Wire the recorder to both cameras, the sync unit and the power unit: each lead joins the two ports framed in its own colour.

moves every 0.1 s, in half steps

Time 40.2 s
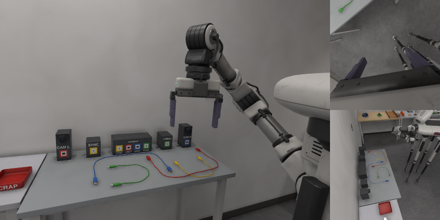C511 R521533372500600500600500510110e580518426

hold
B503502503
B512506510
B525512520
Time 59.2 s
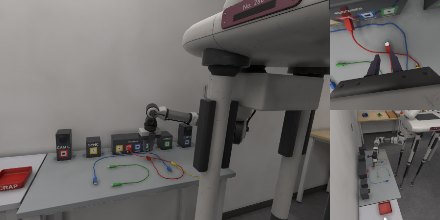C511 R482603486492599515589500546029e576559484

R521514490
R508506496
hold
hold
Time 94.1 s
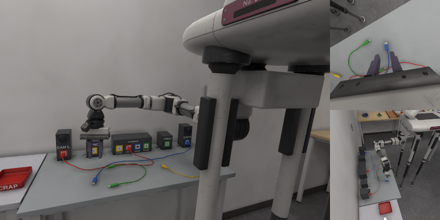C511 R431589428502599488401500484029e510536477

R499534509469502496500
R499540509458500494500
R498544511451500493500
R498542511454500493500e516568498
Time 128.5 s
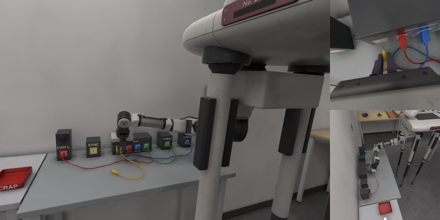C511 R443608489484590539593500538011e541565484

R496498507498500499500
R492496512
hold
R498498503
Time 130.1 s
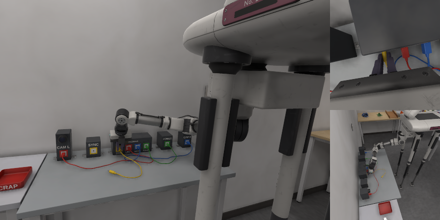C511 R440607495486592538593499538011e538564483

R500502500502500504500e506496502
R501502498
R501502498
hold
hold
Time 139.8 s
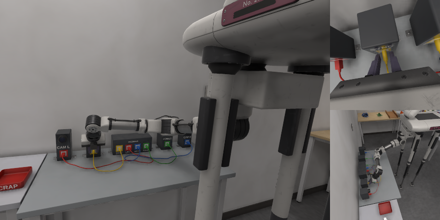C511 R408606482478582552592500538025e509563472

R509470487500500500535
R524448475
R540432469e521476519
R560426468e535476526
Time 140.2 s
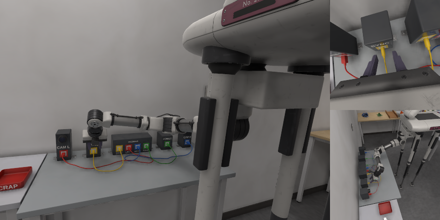C511 R412597477478582552592500538048e511560474

R577428472e543476529
R586434476e554468534
R588436480e556434538
R587440479e559406538
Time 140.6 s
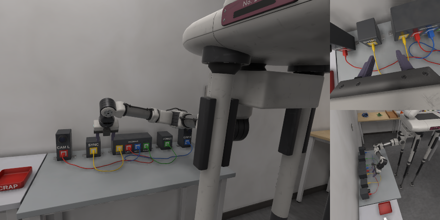C511 R428583472478582553592501538060e522553481

R580446482e561394532
R563460485
R543474490
R521488495e515452503
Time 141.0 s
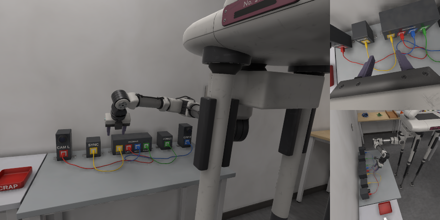C511 R442574469478582553592500538060e531539486

Re509452501
hold
hold
hold
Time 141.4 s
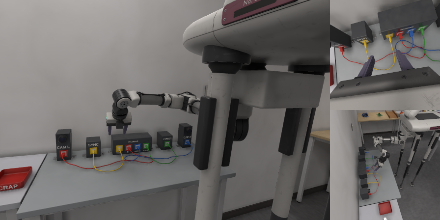C511 R442574469478582553592500538060e532533486

hold
R501500498
hold
hold
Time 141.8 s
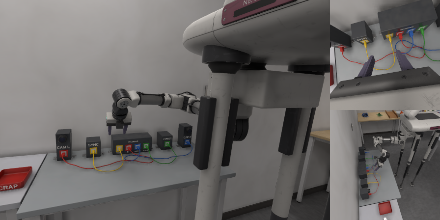C511 R442574469478582552592500538060e532533486

hold
hold
hold
hold
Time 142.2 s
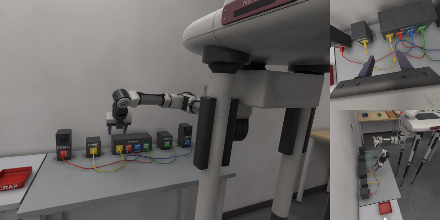C511 R442574469478582553592500538060e532533486

hold
hold
hold
hold
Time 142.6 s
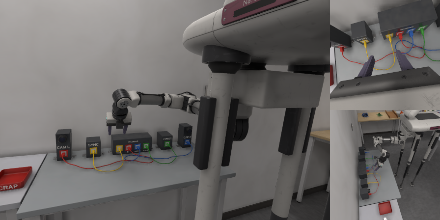C511 R442574469478582553592500538060e532533486

done
